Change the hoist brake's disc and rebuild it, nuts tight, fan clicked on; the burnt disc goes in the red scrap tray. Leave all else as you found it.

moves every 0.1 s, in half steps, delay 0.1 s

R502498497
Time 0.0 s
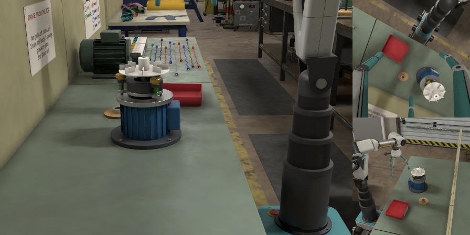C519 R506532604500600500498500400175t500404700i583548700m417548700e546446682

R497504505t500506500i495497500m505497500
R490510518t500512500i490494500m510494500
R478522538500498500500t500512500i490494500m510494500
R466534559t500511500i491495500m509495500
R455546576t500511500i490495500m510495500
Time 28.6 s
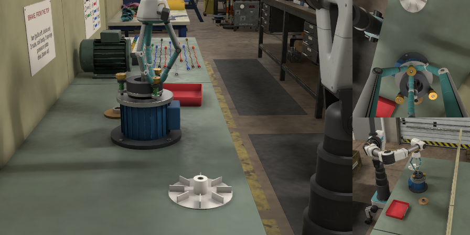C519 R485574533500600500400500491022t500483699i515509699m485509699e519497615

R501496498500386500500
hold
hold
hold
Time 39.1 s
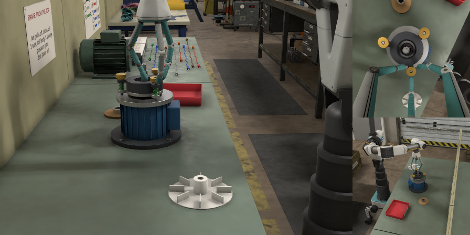C519 R485574533500600500598500481035t500476699i521512700m480512700e521484612

Rt500505500i496497500m505497500
R502498497500492500500t500505500i496498500m505497500
R502498497500450500500t500505500i496498500m501500500e501506506
R503498500500402500500t500501500i496498500
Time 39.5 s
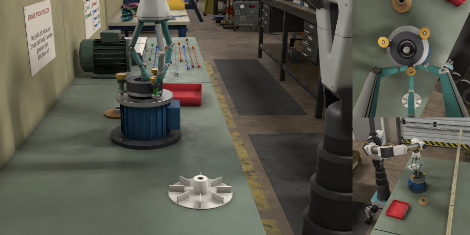C519 R485574533500600500599500487026t500481700i517510700m483510700e521484612

R503498500500364500500t500503499i496498499m506497498
R504498498500346500500t500508497i491494496m513493495e497524508
R502498497500340500500t500511496i488492495m517491494
R502498497500338500500t500513496i487492495m517491494
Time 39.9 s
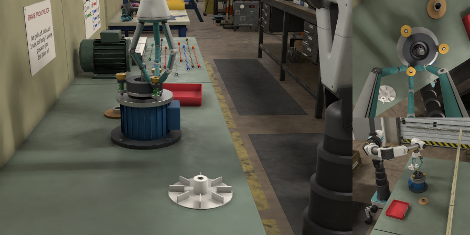C519 R485574533500600500579500561023t500482699i515509699m484509699e520487613

R503496500500338500500t500513496i485491494m518490494e499524509
R503496500500338500500t500514495i483491493m518489493
R503496500500336500500
R503496500500336500500t500514496e500518507
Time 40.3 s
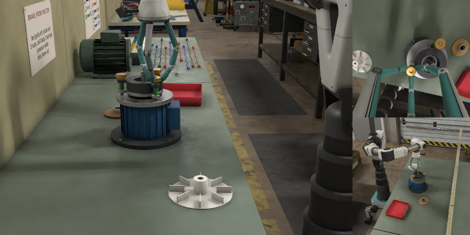C519 R485574533500600500502500600022t500482699i515508699m485509699e519491614

R503496500500336500500
R503494500500338500500
R503494500500338500500e501516508
R503492500500338500500
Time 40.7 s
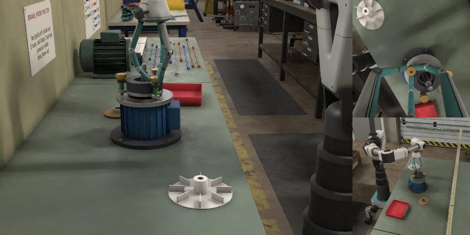C519 R485574533500600500423500564022t500482699i515508699m485509699e519494614

R503492500500336500500
R503492500500336500500m516489494
R503490500500336500500e501514506
R502492497500346500500e499512502
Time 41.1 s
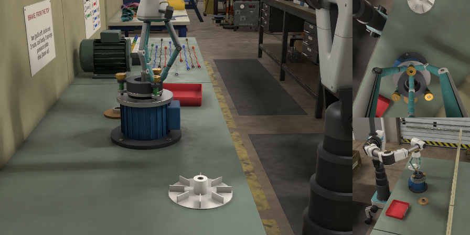C519 R485573533500600500402500479022t500483699i516508699m485509699e519497615

R502494497500388500500
R501496498500436500500m516487493
hold
hold
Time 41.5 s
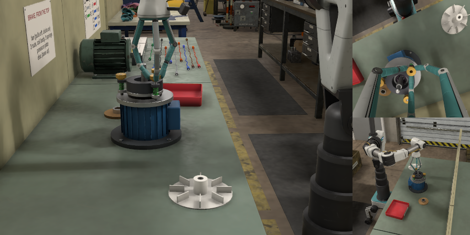C519 R485573533500600500423500436022t500483699i515509699m485509700e519498615

hold
hold
hold
R502482497t500509497i488494496m511491495
R499468494502506501500
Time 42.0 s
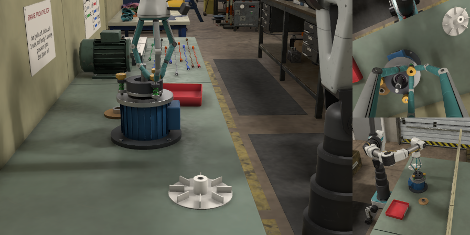C519 R485572533500600500424500435022t500483699i515509699m485509700e519497615

R488462479502528501500
R471470461502556501500i489494496
R450488436500588500500e460484438
R432508416500610500500t500511497i487493496m514490495e449484416
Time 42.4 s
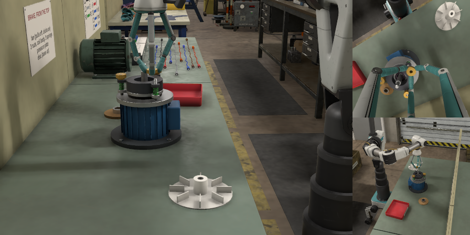C519 R481568528500600500410500456023t500482699i515509699m484509699e515494609

R421524403500622500500t500512496i485491495m516489494
R417536398499628502500t500514496i484490494m518488493
R417548398500630503500
R419554400500632503500
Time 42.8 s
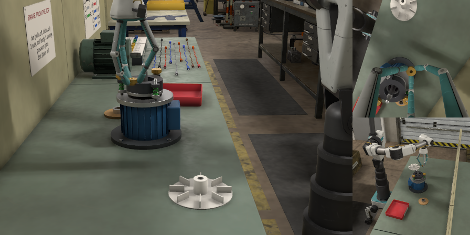C519 R468573513501600500403501523022t500483699i515508699m484509699e506494592

R419560402500632503500
R421568403500632503500e464532387
R423574407499632504500
R427582412499632504500
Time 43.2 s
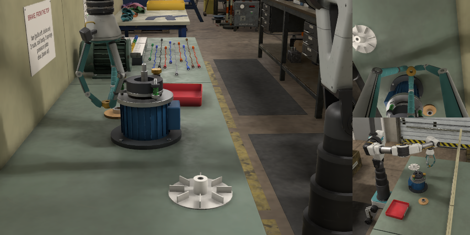C519 R455584498501600501443500582022t500483699i515508699m484509699e499499573

R432590419499630504500
R438598425500630503500
R449606437500628503500
R461610448500620503500
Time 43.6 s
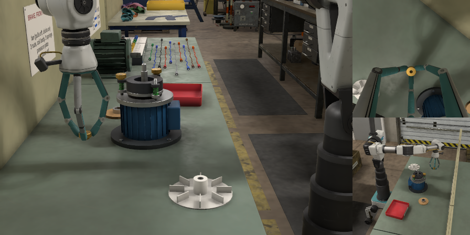C519 R444599485501600501511499599022t500483699i515508699m484509699e496509555

R475600466499594504500
R487584481498562503500
R496558492498532503500
R500536497499514502500
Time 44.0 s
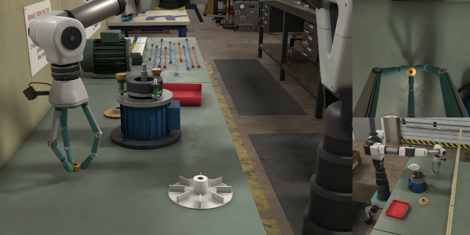C519 R441614481500600500551500586022t500483699i515508699m484509699e497519547

R501518498
hold
hold
hold
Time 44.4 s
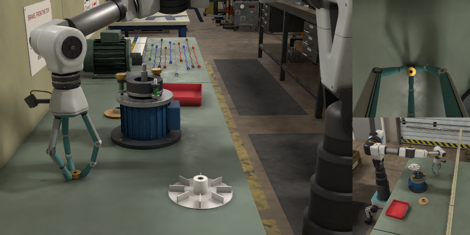C519 R440616481500600500553500585022t500483699i515508699m485509699e497520547

hold
Ri483491494m516487494
R503500500
hold
R503502500
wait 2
Rt500507498i492495497m509494497
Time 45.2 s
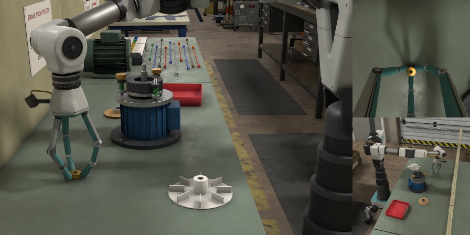C519 R440616481500600500553500585022t500482699i515509699m484508699e497520547

Rt500501500i500500501m500500501
Rt500499500i501501500m499500500
Rt500499500i501501500m499500500
Rt500498499i501501499m498501499
R504494498t500497500i502501500
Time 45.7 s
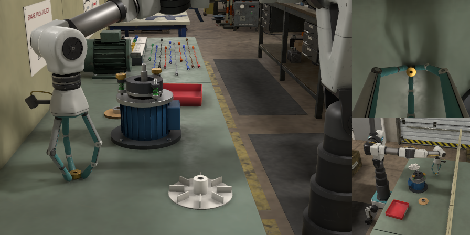C519 R440617481500600500553500585027t500480699i517510699m482509700e497521547

R504478498t500492500i507504500m493505500
R503456500500504500500i507504500
R506424509500524500500
R510398521500548500500i502501500m499501500
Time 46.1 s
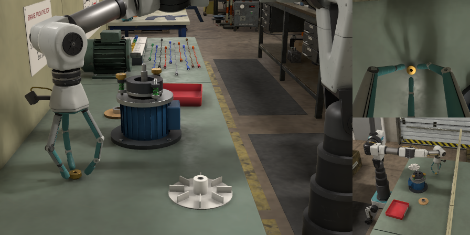C519 R441612481500600500556500583043t500472699i524514699m475514700e497517548

R516384543500582500500e500418559
R523382562500608500500
R529390581500626500500
R534398594501634498500
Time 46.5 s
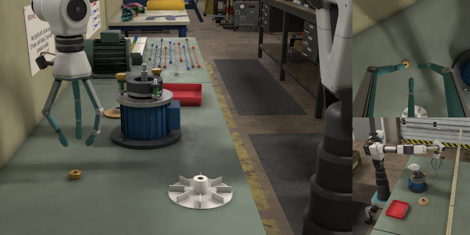C519 R443594490499600500590501545043t500472699i524514699m475514700e497503560

R537406604501636498500
R539414608501636498500
R540424613501636498500e542430605
R542430617500638500500
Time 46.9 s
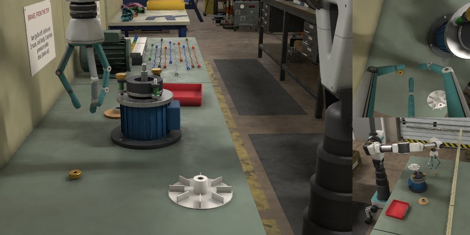C519 R449580507499600500596501472043t500472699i524514699m475514700e502491578

R543436620500638500500
R543442623500638497500
R545452624500638497500
R543460623500636497500
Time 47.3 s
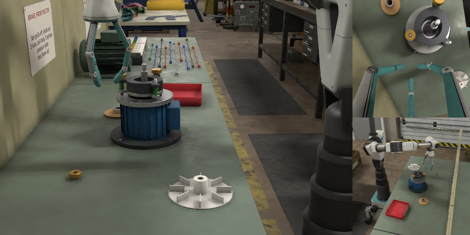C519 R455570527499600500550500413043t500472699i524514699m475514700e512482595

R541476612501630498500e564472586
R534492594501618498500e554480567
R524514563501588498500
R515532538501556498500
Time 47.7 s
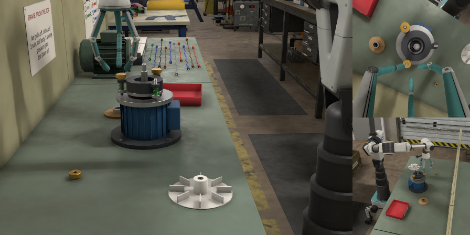C519 R460568544500600500486500401043t500472699i524514699m475514700e521478608

R509538516
R504534505
R503522500500504500500
hold
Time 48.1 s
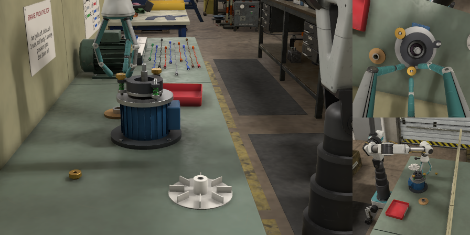C519 R461574546500600500474500403043t500472699i524514699m475514700e521479609

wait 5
R501496498
hold
hold
R501496496t500504501i496498501m505497500
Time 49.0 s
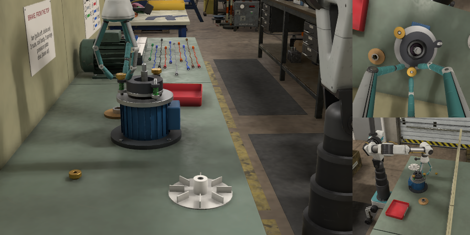C519 R461575546500600500474500403043t500472699i524514699m475514700e521480609

R499496494
Rt500505500i496497500m505497500
Rt500506500i495497500m505497500
Rt500506500i495497500m505497500
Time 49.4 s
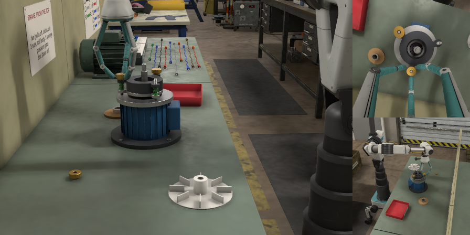C519 R461575546500600500474500403030t500479700i519511700m482510700e520480609

Rt500505500i495497500m505497500
Rt500501500i495497500m505497500
Rt500505498i493496498m506497498
Rt500513496i485491494m514492494
R503498500502498501500t500520493i476486489m523487490
R502498497502486501500t500521492i475486488m524486489
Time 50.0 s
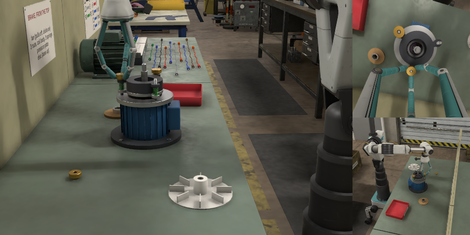C519 R461575546500600500474500403022t500483699i515509700m486508699e520480609

R502498497502474501500t500520493
R502498497500464500500t500519493i476485489
R501496498500460500500m525487489
R501496498500460500500
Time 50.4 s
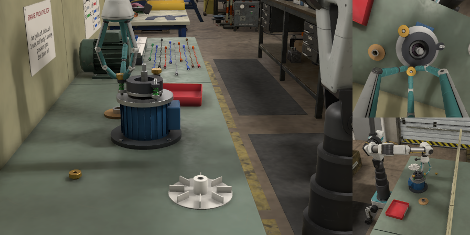C519 R461575546500600500490500400021t500483699i513511699m484506699e520481609

R501496498500462500500i479482490m526490489
R500496497500464500500
R500496497500466500500i480480490m527491489
R500496497500468500500
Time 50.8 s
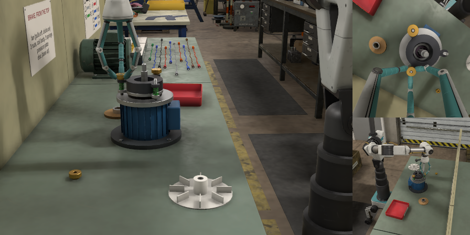C519 R461575546500600500510500401021t500483699i513511699m484507699e520482609

R500496497500470500500
R501496498500470500500
R502496497500472500500
R504496498500472500500
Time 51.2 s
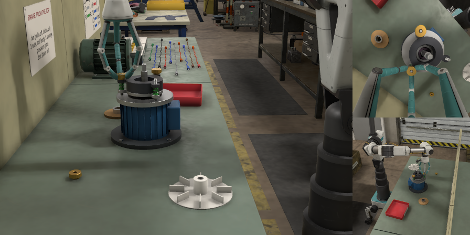C519 R461575546500600500527500404021t500483699i516508700m487510699e520483610

R504496498500472500500t500518494i476484489m524486490
R504496498500468500500e500502503
R504496498500466500500
R504496498502464501500
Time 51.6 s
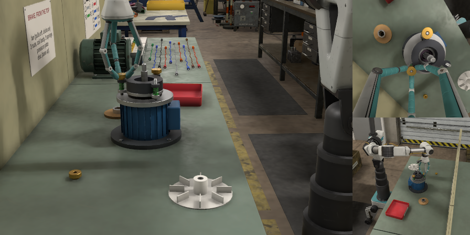C519 R461575546500600500542500409021t500483699i516508700m486509699e520483610

R504498498502466501500i475485489
R503498500500476500500
hold
hold
